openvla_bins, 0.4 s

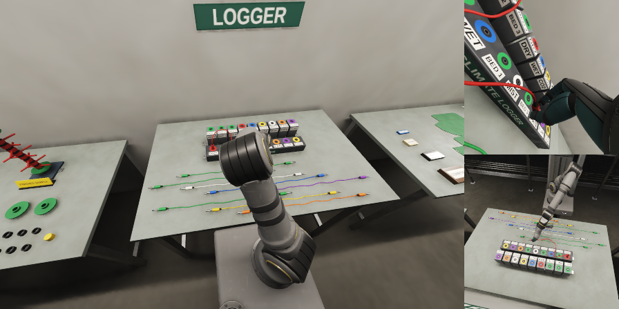R 171 -53 806, 41 45 79, -4 -86 51, 3, tips 13 27 105, 14 49 107, 6 37 54. Base. Camera 1545, 0 -64 -77

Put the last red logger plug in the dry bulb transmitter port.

116 93 113 141 107 180 0 128 128 128 128 128 128 128 128 128 128 128 128
